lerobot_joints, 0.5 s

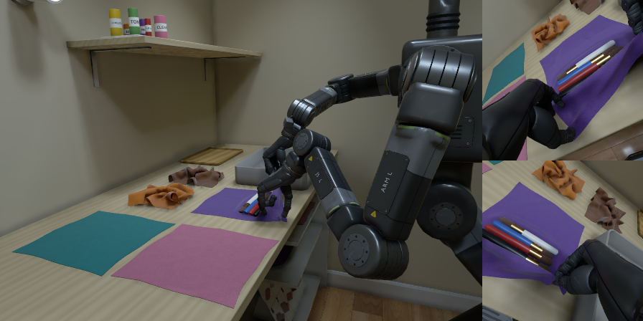R joints 84 42 -100 118 52 -70 86, 418 -102 862, -20 10 -97, 98 3 -20, 0, tips 13 43 124, 19 53 126, 3 51 126, -12 47 121, -28 49 109. L joints 14 16 -40 127 -4 -98 47, 370 78 823, -1 -5 -100, -100 -6 1, 25, tips 15 -19 124, 15 -75 125, 6 -44 74, -10 -41 66, -21 -39 60. Torso joints 295. Base. Camera 77 939 1191, 40 -89 -24, -91 -41 -2
{"right_j1.pos": 83.6, "right_j2.pos": 41.8, "right_j3.pos": -99.9, "right_j4.pos": 118.1, "right_j5.pos": 51.7, "right_j6.pos": -69.5, "right_j7.pos": 85.9, "right_grip.pos": 0, "right_thumb_x.pos": 13.3, "right_thumb_y.pos": 43.3, "right_thumb_z.pos": 124.2, "right_index_x.pos": 19.2, "right_index_y.pos": 52.8, "right_index_z.pos": 126.3, "right_middle_x.pos": 2.9, "right_middle_y.pos": 51.3, "right_middle_z.pos": 125.5, "right_ring_x.pos": -12.5, "right_ring_y.pos": 47.3, "right_ring_z.pos": 121.4, "right_little_x.pos": -28.1, "right_little_y.pos": 49.2, "right_little_z.pos": 109.3, "left_j1.pos": 14.3, "left_j2.pos": 16.1, "left_j3.pos": -40.4, "left_j4.pos": 127.2, "left_j5.pos": -4.0, "left_j6.pos": -98.4, "left_j7.pos": 46.7, "left_grip.pos": 26, "left_thumb_x.pos": 15.1, "left_thumb_y.pos": -18.9, "left_thumb_z.pos": 124.3, "left_index_x.pos": 15.3, "left_index_y.pos": -74.7, "left_index_z.pos": 125.5, "left_middle_x.pos": 6.1, "left_middle_y.pos": -43.7, "left_middle_z.pos": 73.9, "left_ring_x.pos": -10.0, "left_ring_y.pos": -40.6, "left_ring_z.pos": 65.7, "left_little_x.pos": -21.3, "left_little_y.pos": -39.0, "left_little_z.pos": 59.5, "t1.pos": 295.0, "forward.pos": 0.0, "left.pos": 0.0, "turn_left.pos": 0.0}

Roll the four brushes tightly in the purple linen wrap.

{"right_j1.pos": 83.6, "right_j2.pos": 41.7, "right_j3.pos": -99.9, "right_j4.pos": 118.1, "right_j5.pos": 51.7, "right_j6.pos": -69.5, "right_j7.pos": 85.9, "right_grip.pos": 0, "right_thumb_x.pos": 17.9, "right_thumb_y.pos": 65.9, "right_thumb_z.pos": 114.5, "right_index_x.pos": 19.4, "right_index_y.pos": 36.0, "right_index_z.pos": 119.5, "right_middle_x.pos": 4.1, "right_middle_y.pos": 44.7, "right_middle_z.pos": 122.1, "right_ring_x.pos": -12.5, "right_ring_y.pos": 47.2, "right_ring_z.pos": 121.4, "right_little_x.pos": -27.9, "right_little_y.pos": 49.8, "right_little_z.pos": 109.3, "left_j1.pos": 13.1, "left_j2.pos": 16.6, "left_j3.pos": -40.7, "left_j4.pos": 126.0, "left_j5.pos": -4.6, "left_j6.pos": -96.0, "left_j7.pos": 47.2, "left_grip.pos": 26, "left_thumb_x.pos": 15.3, "left_thumb_y.pos": -19.2, "left_thumb_z.pos": 124.2, "left_index_x.pos": 15.2, "left_index_y.pos": -74.3, "left_index_z.pos": 125.5, "left_middle_x.pos": 6.1, "left_middle_y.pos": -43.7, "left_middle_z.pos": 74.0, "left_ring_x.pos": -10.0, "left_ring_y.pos": -40.6, "left_ring_z.pos": 65.7, "left_little_x.pos": -21.0, "left_little_y.pos": -39.0, "left_little_z.pos": 59.6, "t1.pos": 294.9, "forward.pos": -0.1, "left.pos": -0.2, "turn_left.pos": 0.0}
